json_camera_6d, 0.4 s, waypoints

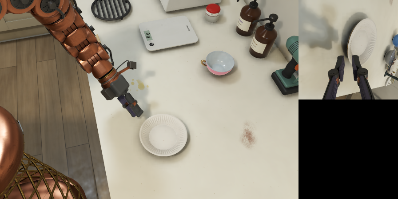R -44 39 956, 56 74 36, 60 -6 -80, 16. Camera 1628, 1 -57 -82
{"arm": {"position": [-0.044, 0.039, 0.956], "rotation": [0.574, -0.665, 0.478, 0.597, -0.060, -0.800], "gripper": 0.016}}

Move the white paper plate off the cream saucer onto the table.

{"arm": {"position": [-0.023, 0.067, 0.973], "rotation": [0.573, -0.671, 0.471, 0.392, -0.280, -0.876], "gripper": 0.016}}
